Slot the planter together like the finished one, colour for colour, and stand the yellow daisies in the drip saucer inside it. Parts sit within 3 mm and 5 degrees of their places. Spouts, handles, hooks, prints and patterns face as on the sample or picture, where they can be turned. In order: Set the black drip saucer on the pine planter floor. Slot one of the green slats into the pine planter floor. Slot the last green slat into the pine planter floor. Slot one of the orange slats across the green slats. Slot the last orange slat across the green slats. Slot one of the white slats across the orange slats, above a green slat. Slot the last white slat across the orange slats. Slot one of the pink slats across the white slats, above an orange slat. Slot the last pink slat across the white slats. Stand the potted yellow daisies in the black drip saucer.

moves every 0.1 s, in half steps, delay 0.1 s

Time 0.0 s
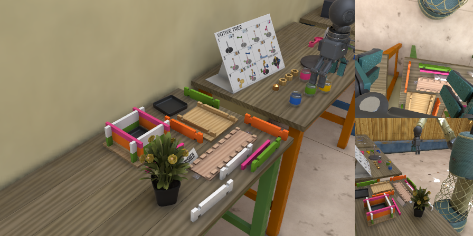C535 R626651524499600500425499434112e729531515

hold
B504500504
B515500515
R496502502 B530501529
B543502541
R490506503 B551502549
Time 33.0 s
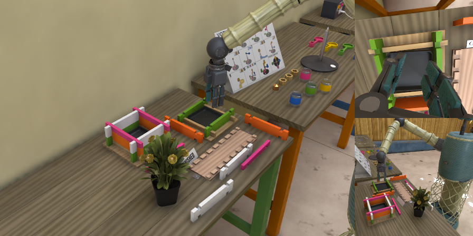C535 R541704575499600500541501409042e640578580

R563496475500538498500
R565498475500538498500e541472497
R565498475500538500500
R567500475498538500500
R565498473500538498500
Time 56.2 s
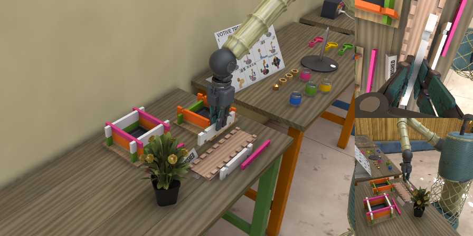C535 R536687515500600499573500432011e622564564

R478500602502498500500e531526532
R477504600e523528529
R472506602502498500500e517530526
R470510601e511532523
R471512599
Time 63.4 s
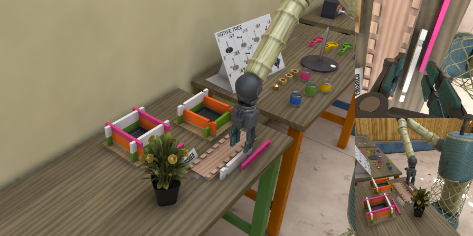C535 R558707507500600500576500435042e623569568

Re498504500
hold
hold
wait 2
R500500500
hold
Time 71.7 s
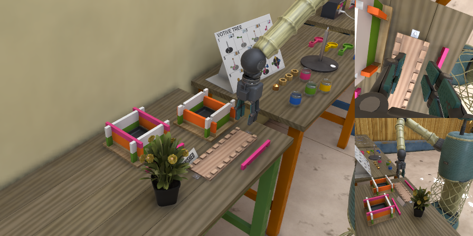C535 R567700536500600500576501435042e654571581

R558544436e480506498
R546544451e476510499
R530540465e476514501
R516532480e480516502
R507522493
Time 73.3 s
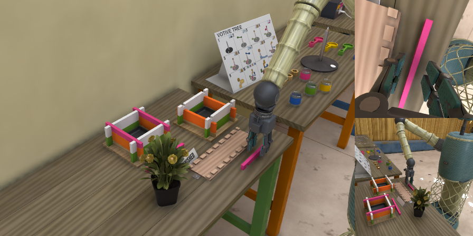C535 R576720517500600500576500435042e635578579

R500518500
R500508500
R500502498
hold
R500500500498500500460
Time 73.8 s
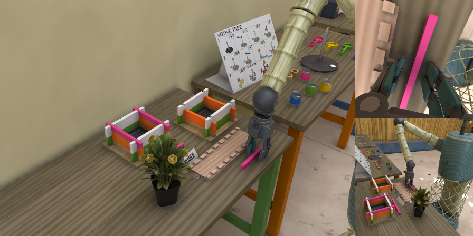C535 R576725517500600500576500435042e632581579

R500498500500500500460
R500498500500500500460
hold
hold
hold
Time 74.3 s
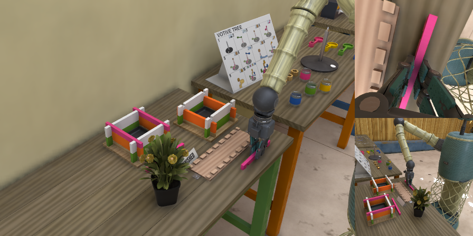C535 R576725517500600500576500435011e633581579

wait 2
R498484500
R496468500500504500500
R483458504500512500500e518478498
R469456509500520500500e515480496
R454456513500528500500e505480493
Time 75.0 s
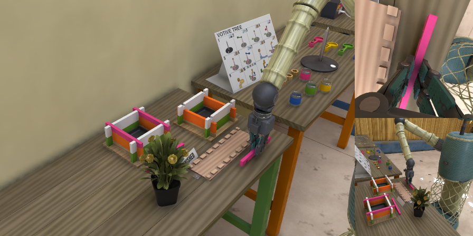C535 R574719518500600500574500432011e635578579

R448460514500534500500e497482490
R444464514500536500500e489484487
R444468516502538500500e485488486
R444468516502536500500e485488488
R444470516500536500500e483488488
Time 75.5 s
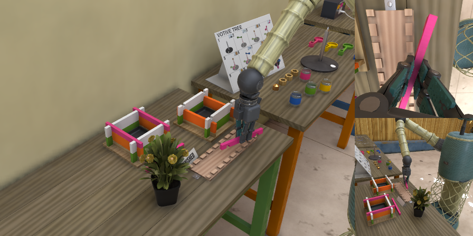C535 R560709522500600500549500413011e634573576

R444472516500538500500e481490486
R444472518500538500500e481490486
R445472520500536500500e483490486
R447472522500536502500e483490486
R451476523502536500500e483492488
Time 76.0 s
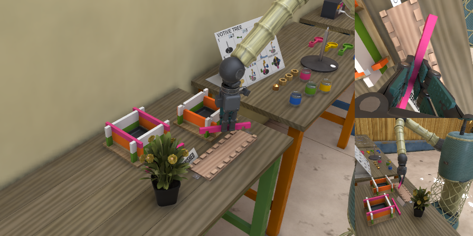C535 R545700527500600499516499401011e629570572

R453476527502536500500
R454480531500538500500
R456480533500538502500
R459484538502536502500e489498493
R463488544502536500500e490502497
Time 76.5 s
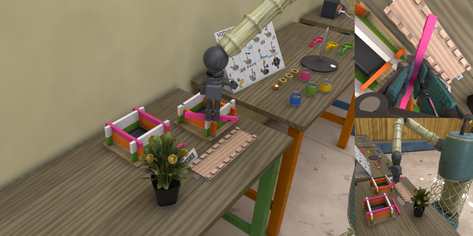C535 R532694535500600499480499402011e625568569

R468492551500536500500e492506499
R472496555500536500500e494506499
R476500556502536500500e492508499
R478504552502532500500
R481512542500526500500
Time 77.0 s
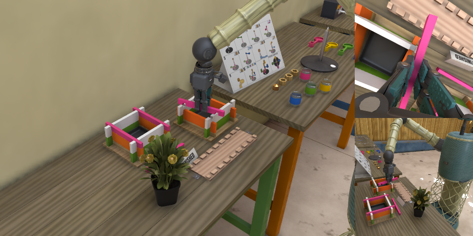C535 R524693549500600499448500414011e623570569

R486520533500520500500
R494522517502512502500
R498518504
R500508498
hold
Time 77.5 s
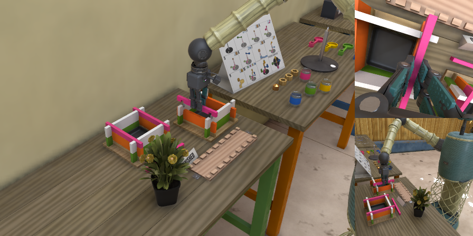C535 R521697556500600500435499424011e620573569

hold
R500504500
R500510500
R500516500
R502518500
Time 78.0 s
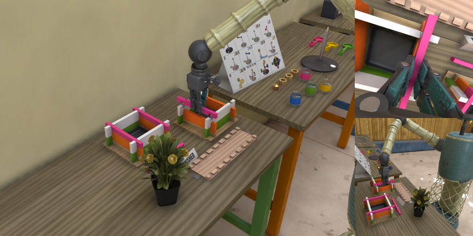C535 R521699556499600500436499424011e619574569

R502514500
R500512498
R500512498e496510504
R500512498e495512506
R500514500
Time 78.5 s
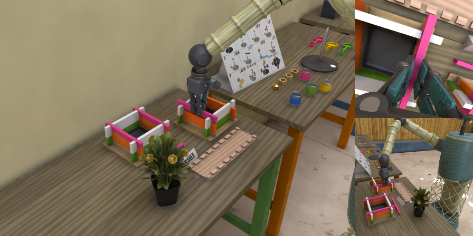C535 R521703556499600500436500424011e618575569

R500516500
R500516500
R500516500
R500510500
R500506500
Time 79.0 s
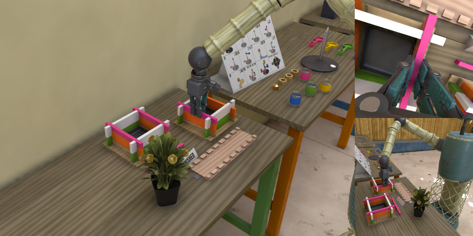C535 R521705556499600500435499424011e617577569

R502504500
hold
hold
R500502498502500500523
hold
R500500500
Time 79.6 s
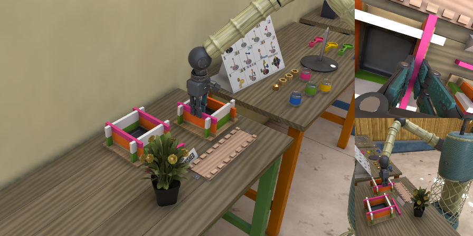C535 R521705556499600500435499424012e617577569

hold
hold
hold
R500500498
hold
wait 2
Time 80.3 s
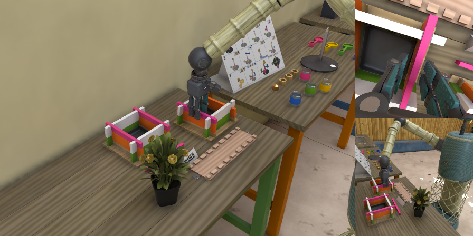C535 R521705556499600500435500424034e617576569

R500482500
R500466498500498500500e514488502
R501454490500494500500e518486502
R504454482500488498500
R504462468498478498500
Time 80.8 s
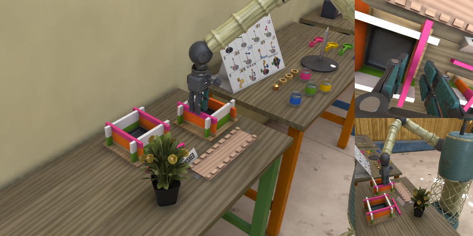C535 R521698555499600500438500422034e619574569

R505476456498470500500
R508490451500466500500
R506496448500464500500
R500500450500462500500e492506499
R495504453500462500500
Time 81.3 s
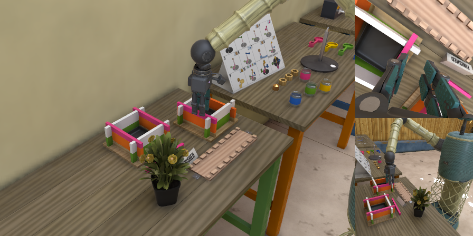C535 R522693543499600500464500407034e620570567

R491510459498464500500
R484510464498464500500
R478512465500462500500
R474514467500462500500e468524494
R471516469500462500500e470528497
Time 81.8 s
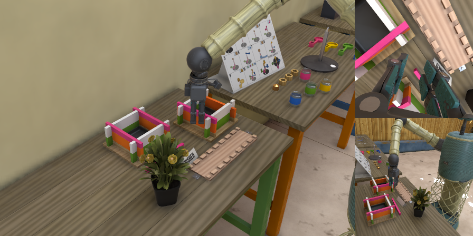C535 R518696533500600500499500400034e615573566

R469516472500462500500e467528492
R467518474500464500500e465528490
R463516474500464500500e465528490
R463520476500462500500
R461520475500462502500
